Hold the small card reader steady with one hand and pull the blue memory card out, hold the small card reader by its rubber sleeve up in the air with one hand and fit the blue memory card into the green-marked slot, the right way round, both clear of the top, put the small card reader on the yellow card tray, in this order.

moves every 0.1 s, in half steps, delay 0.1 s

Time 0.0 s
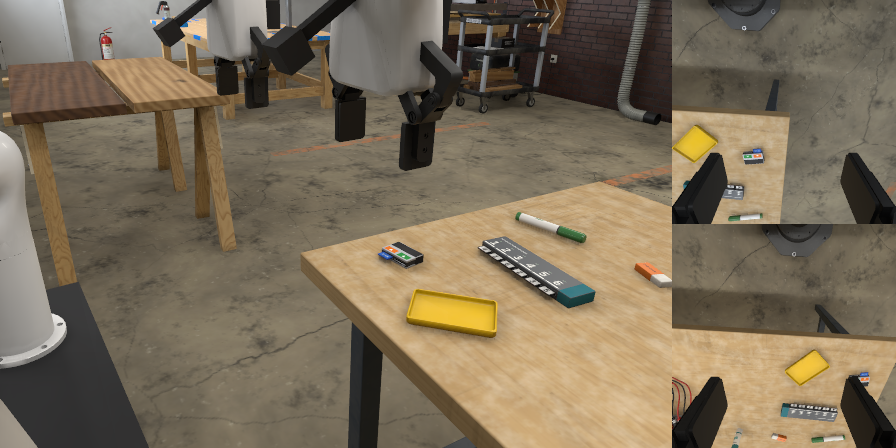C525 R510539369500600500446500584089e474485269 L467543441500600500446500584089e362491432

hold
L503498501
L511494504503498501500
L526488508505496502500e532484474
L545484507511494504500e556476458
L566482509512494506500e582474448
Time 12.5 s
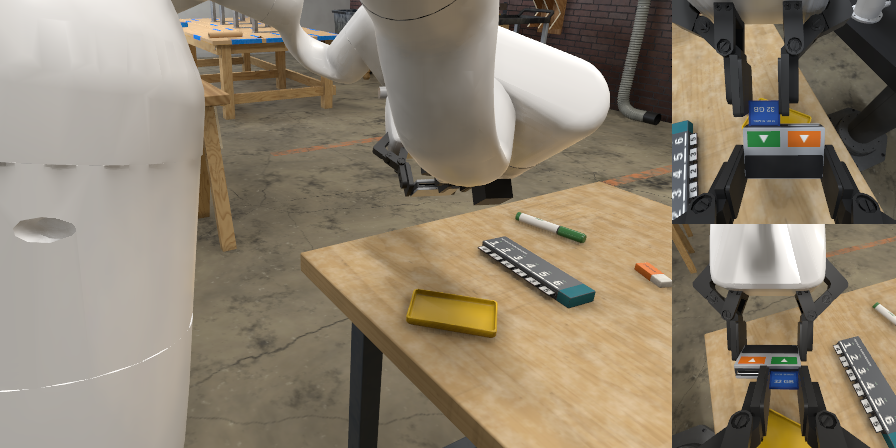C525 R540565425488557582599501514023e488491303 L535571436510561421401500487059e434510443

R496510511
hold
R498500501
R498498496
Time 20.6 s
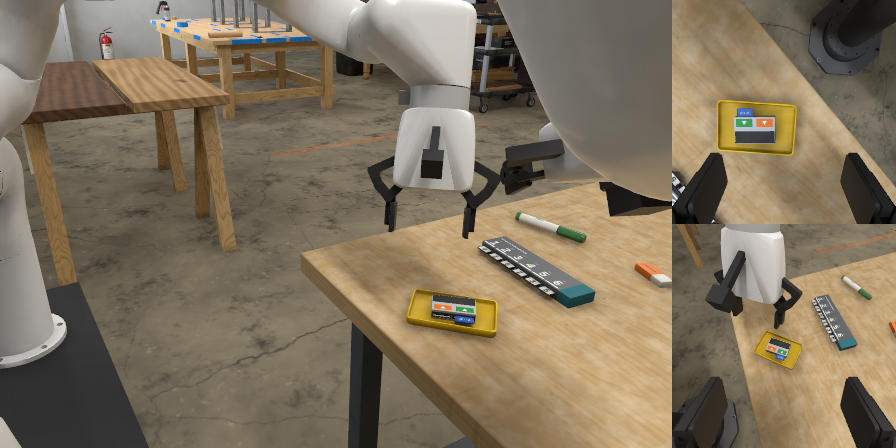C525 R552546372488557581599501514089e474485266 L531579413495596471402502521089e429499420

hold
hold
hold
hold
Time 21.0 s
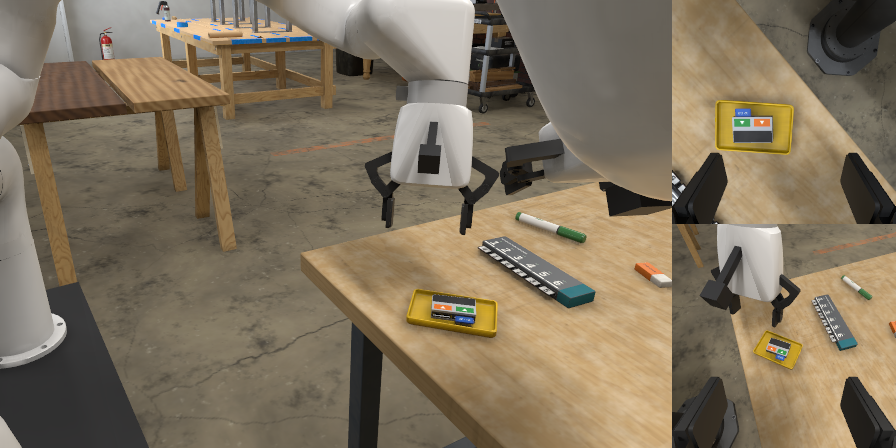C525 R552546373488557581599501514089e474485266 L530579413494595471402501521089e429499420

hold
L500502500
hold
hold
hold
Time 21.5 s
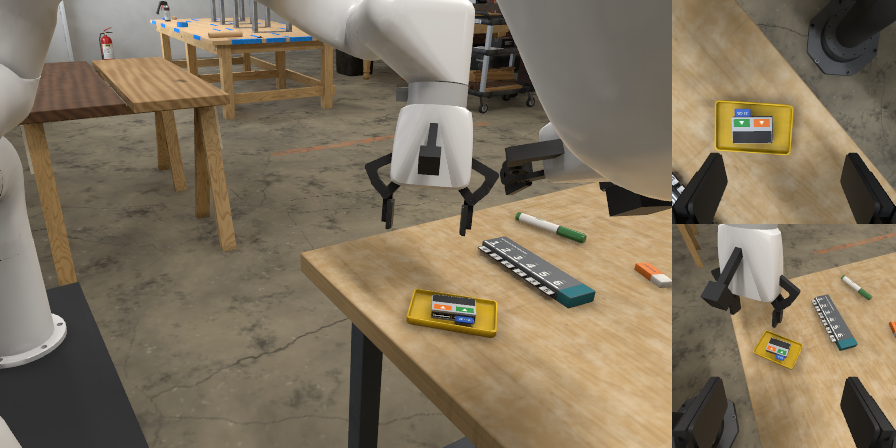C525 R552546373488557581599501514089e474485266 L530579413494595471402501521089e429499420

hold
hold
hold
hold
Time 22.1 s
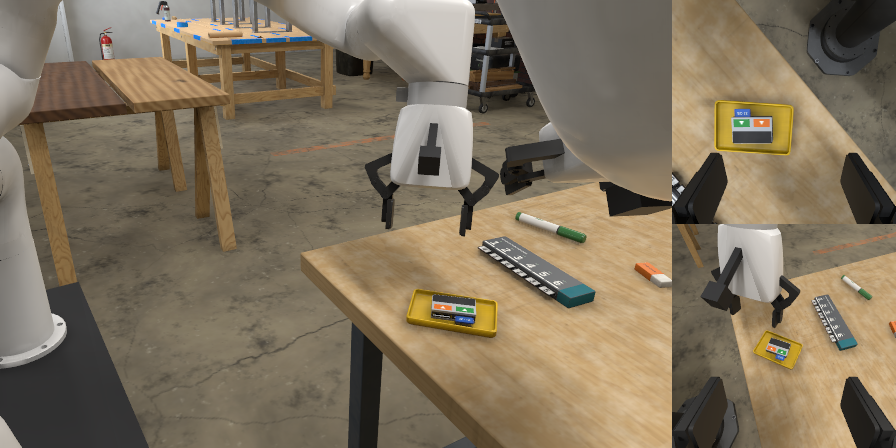C525 R552546373488557581599501514089e474485266 L530579413494595471402501521089e429499420

done
